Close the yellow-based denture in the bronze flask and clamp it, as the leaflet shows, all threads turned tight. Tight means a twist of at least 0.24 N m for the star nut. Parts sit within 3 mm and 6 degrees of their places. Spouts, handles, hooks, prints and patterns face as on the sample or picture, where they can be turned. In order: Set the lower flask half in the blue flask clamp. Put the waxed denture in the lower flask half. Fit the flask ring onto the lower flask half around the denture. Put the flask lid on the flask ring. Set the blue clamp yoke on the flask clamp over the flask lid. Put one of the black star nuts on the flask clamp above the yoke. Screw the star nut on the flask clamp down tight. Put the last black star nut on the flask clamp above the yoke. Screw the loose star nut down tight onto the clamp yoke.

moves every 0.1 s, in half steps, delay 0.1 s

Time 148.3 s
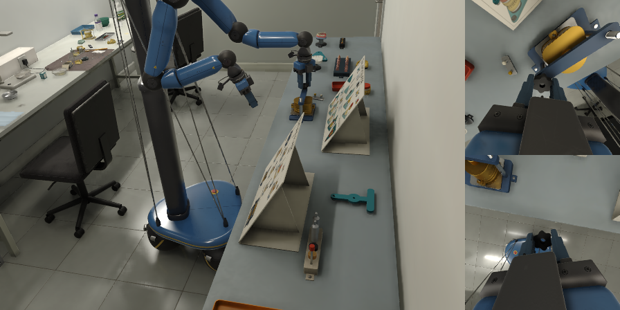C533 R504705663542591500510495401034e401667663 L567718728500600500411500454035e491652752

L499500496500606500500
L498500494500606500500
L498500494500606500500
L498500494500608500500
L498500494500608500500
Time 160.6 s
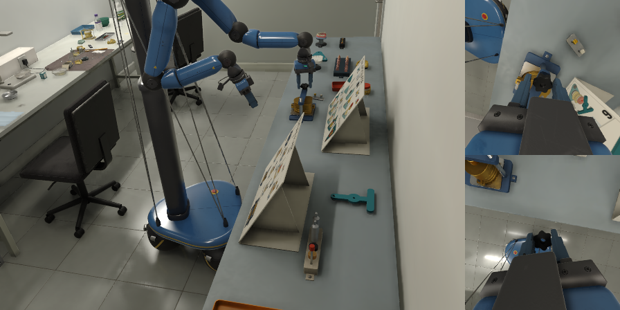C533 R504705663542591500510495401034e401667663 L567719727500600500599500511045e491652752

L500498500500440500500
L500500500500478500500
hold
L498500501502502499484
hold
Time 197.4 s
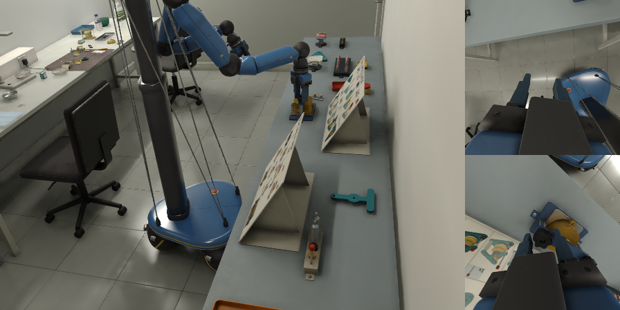C533 R558719695500600500445500584045e481662674 L502705774542591502452524416048e399667769

R500500500500396500500
R500500500500394500500
R500500500500394500500
R500500500500394500500
R500500500500394500500
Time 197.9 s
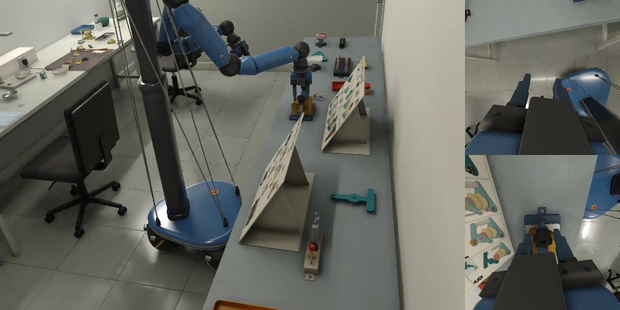C533 R558719694500600500400500500045e481662674 L502705774542591502452524416048e399667769

R500498500500394500500
R500498500500394500500
R500500500500394500500
R498500501500394500500
R498500501500394500500
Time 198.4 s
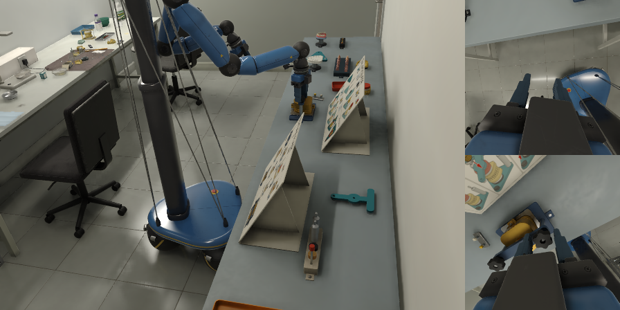C533 R558719694500600500446500416045e481662674 L502705774542591502452524416048e399667769

R500500500500394500500
R500500500500394500500
R500498500500396500500
R500498500500396500500
R500500500500394500500
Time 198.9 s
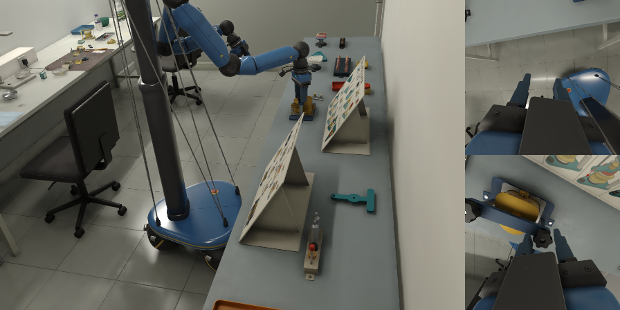C533 R558719695500600500542500409045e481662674 L502705774542591502452524416048e399667769

R500500500500394500500
R500500500500394500500
R499500498500394500500
R499498498500394500500
R500498500500394500500
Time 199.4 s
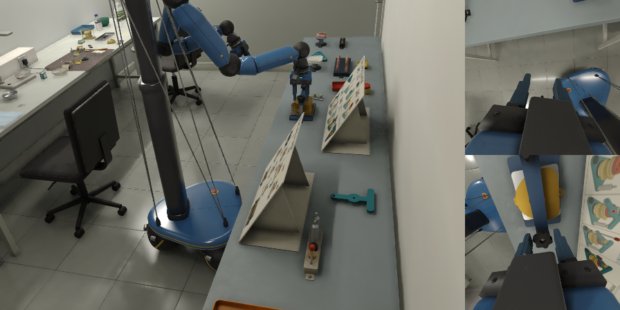C533 R558719694500600500599500488045e481662674 L502705774542591502452524416048e399667769

R500500500499394498500
R498500501499394498500
R498500501500394500500
R500500500500402500500
R500500500500440500500
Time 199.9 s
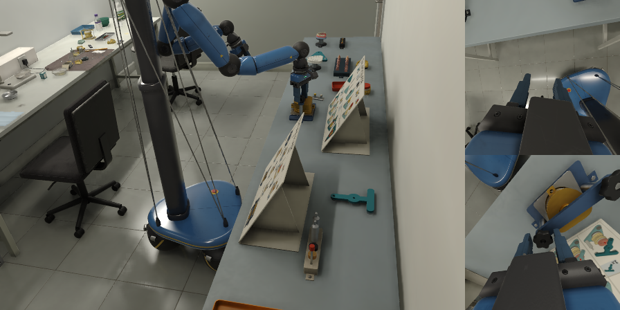C533 R558719695500600500564500577045e481662674 L502705774542591502452524416048e399667769

R500500500500478500500
hold
R500498500500500500484
hold
hold
hold
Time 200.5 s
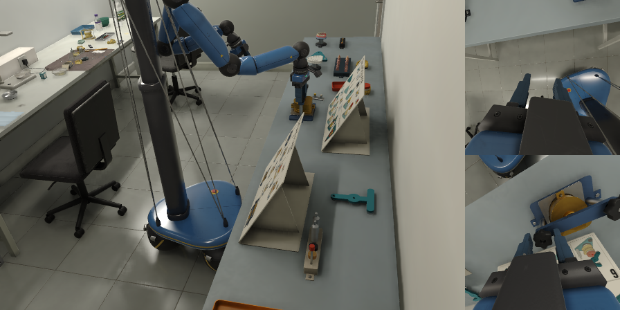C533 R558719695500600500549500587045e481662674 L502705774542591502452524416048e399667769

hold
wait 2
R500500500500502500493
R500500500500502500504
R500500500500500500500
hold
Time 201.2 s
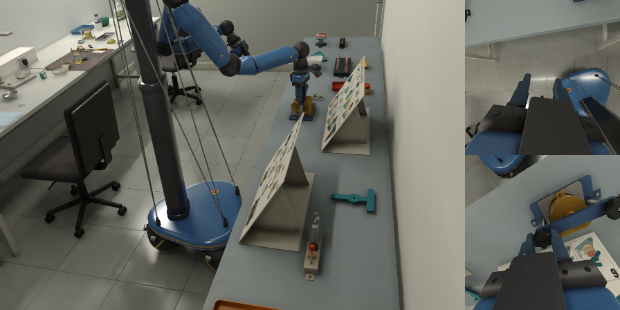C533 R558719695500600500549500587035e481662674 L502705774542591502452524416048e399667769

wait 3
R500500500500544500500
R500500500500590500500
R500500500500604500500
R500500500500604500500
R499500498500606500500
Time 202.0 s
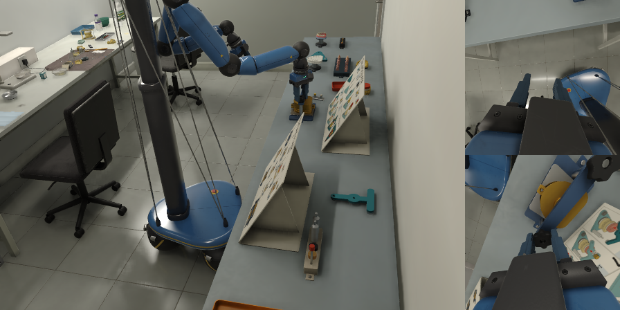C533 R558719695500600500587500550035e481662674 L502705774542591502452524416048e399667769

R499500498500606500500
R499500498500606500500
R500500500500606500500
R500500500500606500500
R500500500500606500500
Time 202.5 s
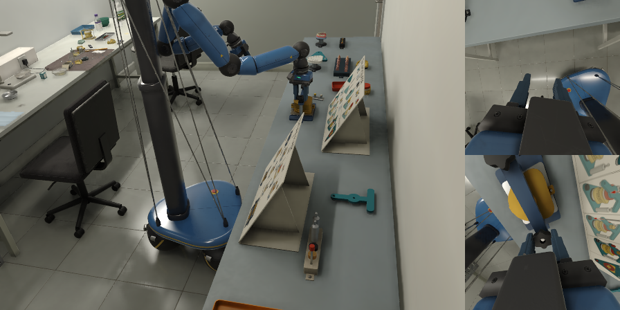C533 R558719695500600500584500445035e481662675 L502705774542591502452524416048e399667769

R499500498500606500500
R499500498500606500500
R499500498500606500500
R500500500500606500500
R500500500500606500500
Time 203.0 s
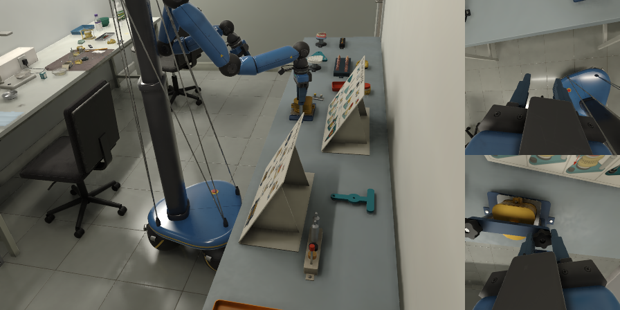C533 R558719695500600500499500400035e481662674 L502705774542591501452524416048e399667769

R498500501500606500500
R498500501500606500500
R500500500500606500500
R500500500500606500500
R500500500500606500500
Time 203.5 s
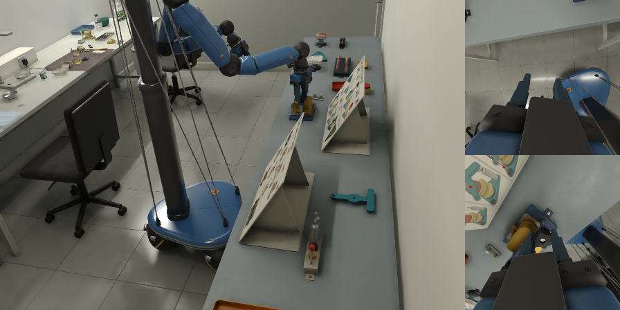C533 R558719695500600500415500448035e481662675 L502705774542591502452524416048e399667769

R500500500500606500500
R500500500500606500500
R500500500500606500500
R500500500500606500500
R500500500500606500500
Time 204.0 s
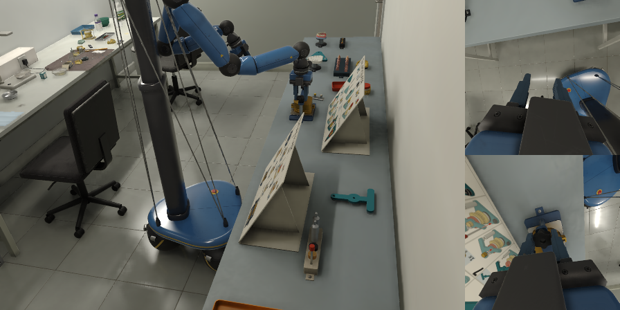C533 R558719695500600500410500544035e481662674 L502705774542591502452524416048e399667769

R500500500500598500510
R500500500500562500500
hold
hold
R500500500500500500500
